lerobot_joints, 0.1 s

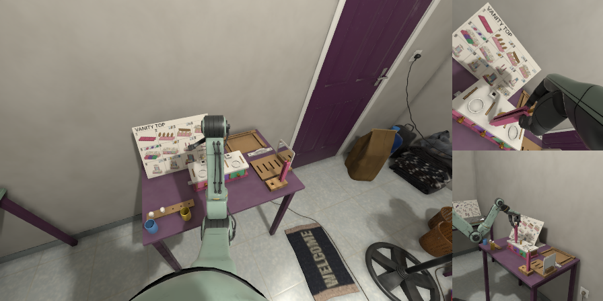R joints 21 35 114 -1 -105 -21, 654 -224 277, 5 -26 -97, 99 -9 8, 8, tips 20 37 148, 21 73 150, 9 54 76, -13 52 68. Torso joints 580. Base. Head -23 43. Camera 106 -33 805, 67 -29 -69, -40 -92 0
{"j1.pos": 21.5, "j2.pos": 34.6, "j3.pos": 114.3, "j4.pos": -0.5, "j5.pos": -105.5, "j6.pos": -20.9, "grip.pos": 7, "thumb_x.pos": 19.6, "thumb_y.pos": 36.6, "thumb_z.pos": 148.5, "index_x.pos": 21.1, "index_y.pos": 72.7, "index_z.pos": 149.6, "middle_x.pos": 8.5, "middle_y.pos": 54.4, "middle_z.pos": 75.9, "ring_x.pos": -13.5, "ring_y.pos": 51.8, "ring_z.pos": 67.8, "t1.pos": 580.0, "forward.pos": 0.0, "left.pos": 0.0, "turn_left.pos": 0.0, "pan.pos": -23.4, "tilt.pos": 43.5}

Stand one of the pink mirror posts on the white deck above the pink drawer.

{"j1.pos": 16.9, "j2.pos": 38.4, "j3.pos": 107.6, "j4.pos": -3.8, "j5.pos": -102.3, "j6.pos": -18.1, "grip.pos": 0, "thumb_x.pos": 20.5, "thumb_y.pos": 46.9, "thumb_z.pos": 145.5, "index_x.pos": 22.2, "index_y.pos": 64.1, "index_z.pos": 146.9, "middle_x.pos": 8.5, "middle_y.pos": 54.5, "middle_z.pos": 76.0, "ring_x.pos": -13.4, "ring_y.pos": 51.2, "ring_z.pos": 68.1, "t1.pos": 580.0, "forward.pos": 0.0, "left.pos": 0.0, "turn_left.pos": 0.0, "pan.pos": -23.4, "tilt.pos": 43.6}
